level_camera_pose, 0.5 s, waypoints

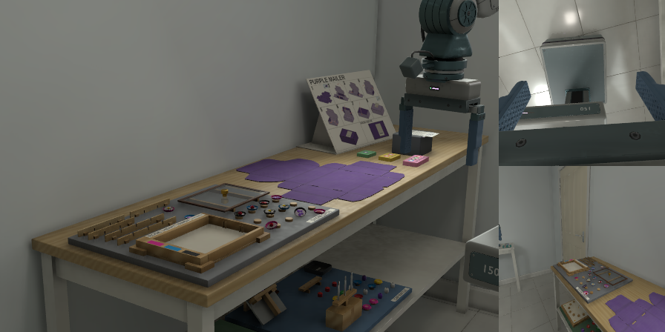R 310 253 1078, 0 100 0, -71 0 70, 110. Base. Camera 1374, 0 25 97, 100 0 0
R578563520500600500429500570110 B500500500

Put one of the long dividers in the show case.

R577563520500600500429500571110 B543496401
